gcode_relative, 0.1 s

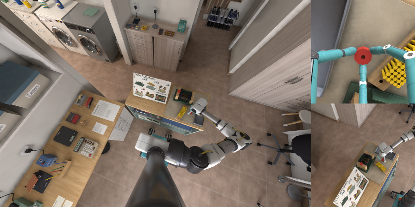R 476 -253 41, 0 0 -100, 16 99 0, 30, tips 0 -22 198, 19 11 199, -18 10 199. Base. Camera 29 9 1186, 34 13 -93, 34 -94 -1

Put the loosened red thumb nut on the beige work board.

G91 G1 X-0.2 Y-0.1 Z-1.6 A0.0 B0.0 C0.0 S14.2
M100 (middle) -0.1 1.0 0.0
